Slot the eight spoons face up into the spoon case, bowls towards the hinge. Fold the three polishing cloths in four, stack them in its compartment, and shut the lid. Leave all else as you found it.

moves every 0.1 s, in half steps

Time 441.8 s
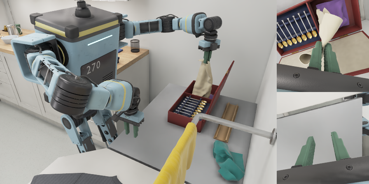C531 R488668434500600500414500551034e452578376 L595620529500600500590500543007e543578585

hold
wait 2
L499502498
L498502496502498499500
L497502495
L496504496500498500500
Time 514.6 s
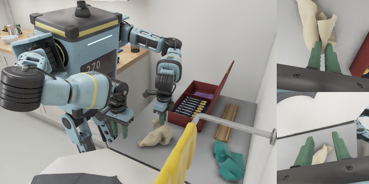C531 R478650413500600500414500551037e426566364 L527661445500600500551500586009e542595520

L529528481
L529526481
L528526484
L526526485
L524526486
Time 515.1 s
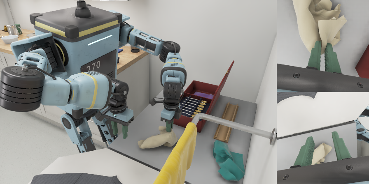C531 R478650413500600500414500551037e426566364 L534668441500600500551500586009e539599516

L521524485
L521524485
L522524487
L521526487
L521524487
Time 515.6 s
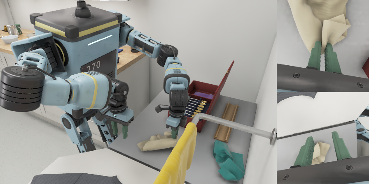C531 R478650413500600500414500551037e426566364 L541675437499600500551500586009e536602512

L521524487
L521522487
L517518489
L513514491
L509510496
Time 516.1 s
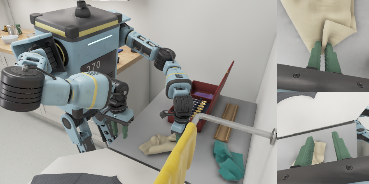C531 R478650413500600500414500551037e426566364 L545680434500600500551500586009e532605507

L505508497
L504504498
hold
hold
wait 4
L500502500500500500510
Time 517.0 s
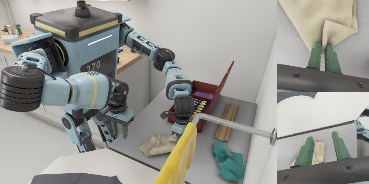C531 R478650413500600500414500551037e426566364 L546681434500600500551500586009e531605506

L500504500500500500507
L500504500500500500513
L500504500
L500500500500502500521e502492499
L498494501500504500500
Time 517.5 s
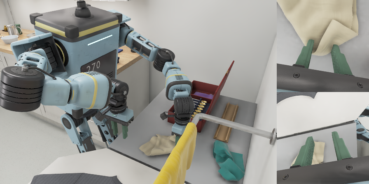C531 R478650413500600500414500551037e426566364 L546682434500600500551500586036e531605506

L498482501500506500500
L498472505500510500500
L498460505500514500500
L496456506500516500500
L496456506500516500500
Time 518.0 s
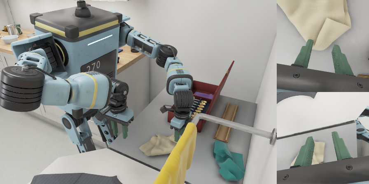C531 R478650413500600500414500551037e426566364 L545674435500600500560500580039e535601509

R503502501 L494462510500520500500
R508502503500500500505 L492470515500524500504
R513504507 L491480518501530502500
R516506510500500500509 L491488522501532502506
R520506508 L489490523500532500500e515488521
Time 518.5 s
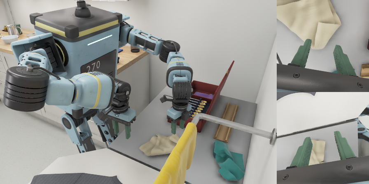C531 R480651414500600500414500551046e429566365 L543666438500600500576500565046e539597514

R521506510500500500505 L489490523500534500503e515486521
R521508512 L488490521501534502500
R522510513500500500505 L489494523501534502503
R523508511 L489492523500534500500
R523508511500500500505 L489490523500532500503
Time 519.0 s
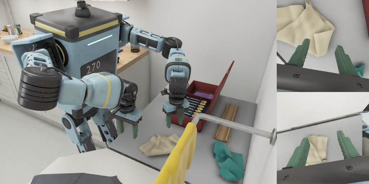C531 R486653417500600500414500551056e436568367 L540664445500600500594500533052e543595521

R521508512 L489490523500532500500
R521508512500500500504 L489490523500534500503
R521506512 L489492523500534500500
R521506510500500500505 L489492523501534502500
R518508509 L489490523501534502500e509486518
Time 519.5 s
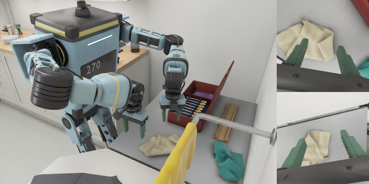C531 R492655420500600500414500551070e443569370 L537661451500600500600500505058e545593527

R515506508 L488490521500534500505e509484518
R510504506 L489490523500534500500
R505502502 L487492524500532500503
L487492524500532500500
L489490523501532502503
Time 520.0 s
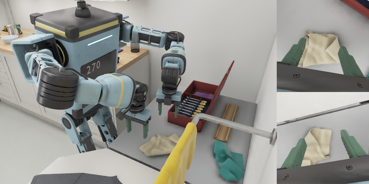C531 R495656422499600500414500551070e445570372 L534659458500600499596500473066e547590533

L491490522501532502500
L491492518500528500500
L493494513500520500500
R500500500 L497496508500512500500
hold
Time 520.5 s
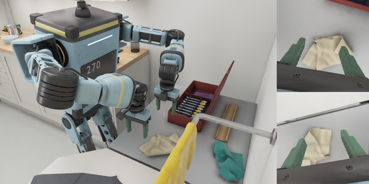C531 R495656422500600500414500551070e445570372 L531656463500600500586500449069e548589536

hold
L498508496500498500500
L496516491500494500492
L495526485500490500500
L495534480500486500484
